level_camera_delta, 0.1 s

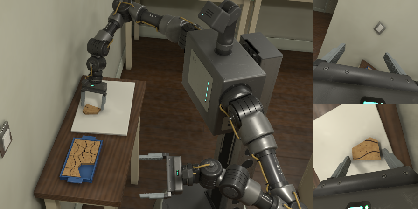R -254 1292 1514, -9 92 -38, -97 0 23, 90. L 1 990 829, -100 7 -3, -6 -42 90, 110. Camera 1325, 3 64 77, 100 -4 0

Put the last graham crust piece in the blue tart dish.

R500500500500500499484 L500500500
